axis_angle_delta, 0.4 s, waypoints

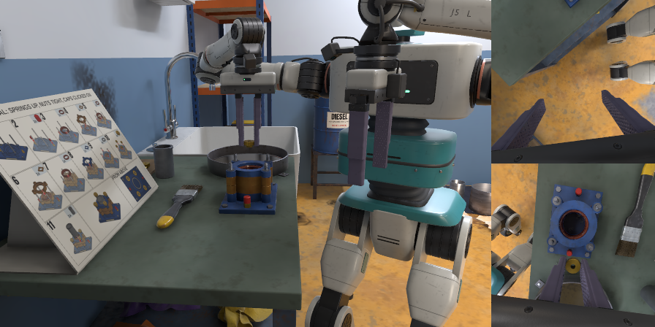R 316 -279 130, 0 -1 -100, 51 -86 1, 26. L 443 65 143, 0 0 -100, -100 1 0, 106. Base. Camera 1063 267 331, -77 -58 -27, -59 80 -2

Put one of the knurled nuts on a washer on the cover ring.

right position: 0.2 5.6 -0.3; rotation: 0.97 0.18 0.16 0.6; gripper: 0.0
left position: 0.0 0.0 0.0; rotation: -0.97 -0.24 0.05 0.1
base: 0.0 0.0 0.0
